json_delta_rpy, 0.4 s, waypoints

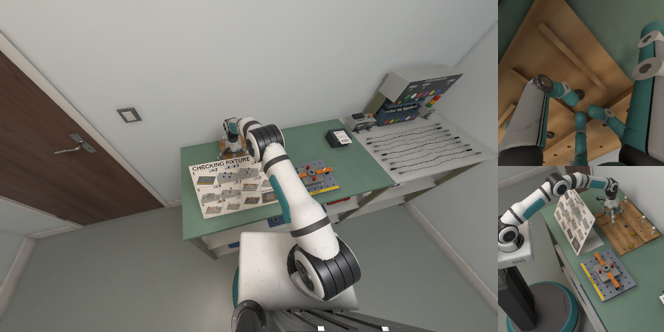R 698 281 31, 0 0 -100, 99 10 0, 22, tips 0 -19 128, 111 -36 130, 11 15 129, -11 15 129, -113 -36 129. Base. Camera 17 189 860, 59 0 -81, 0 -100 0

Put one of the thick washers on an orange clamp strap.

{"arm": {"position": {"x": 0.1, "y": -0.1, "z": -0.4}, "rotation": {"roll": 0.0, "pitch": -0.1, "yaw": 0.0}, "grip": 0.21, "thumb": {"thumb_x": 0.0, "thumb_y": -5.8, "thumb_z": 5.0}, "index": {"index_x": 1.5, "index_y": -0.5, "index_z": -0.5}, "middle": {"middle_x": 3.4, "middle_y": 4.4, "middle_z": 4.3}, "ring": {"ring_x": -3.4, "ring_y": 5.3, "ring_z": 4.3}, "little": {"little_x": -0.9, "little_y": -0.7, "little_z": -0.9}}}
